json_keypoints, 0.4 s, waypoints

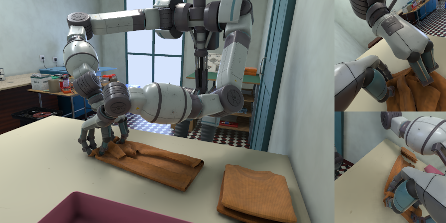R 589 -94 842, 0 0 -100, -8 100 0, 17, tips 22 44 150, 30 79 153, 6 83 153. L 700 -79 841, 1 0 -100, -9 100 0, 19, tips 23 -43 150, 30 -80 153, 6 -84 153. Base. Camera 1207 520 1245, -82 -49 -31, -52 85 3
{"right": {"points": [588.9, -93.4, 961.5, 590.4, -112.1, 841.6, 587.4, -75.6, 841.5], "thumb": [22.5, 44.3, 149.7], "index": [29.9, 79.1, 152.7], "middle": [6.2, 83.5, 152.8]}, "left": {"points": [698.8, -78.8, 960.7, 697.9, -59.4, 840.7, 701.2, -98.1, 840.7], "thumb": [22.7, -42.8, 150.2], "index": [30.1, -79.9, 152.8], "middle": [6.1, -84.1, 153.0]}, "base": [0.0, 0.0, 0.000]}

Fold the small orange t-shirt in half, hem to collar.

{"right": {"points": [589.2, -89.3, 957.4, 589.2, -103.1, 837.5, 587.2, -77.4, 837.3], "thumb": [22.6, 49.2, 149.3], "index": [30.0, 72.9, 152.2], "middle": [6.2, 78.1, 152.8]}, "left": {"points": [698.9, -73.5, 956.2, 698.6, -63.6, 836.2, 700.3, -83.5, 836.2], "thumb": [22.7, -49.8, 148.8], "index": [29.2, -73.7, 151.9], "middle": [6.1, -78.0, 152.9]}, "base": [-0.3, 0.1, 0.000]}
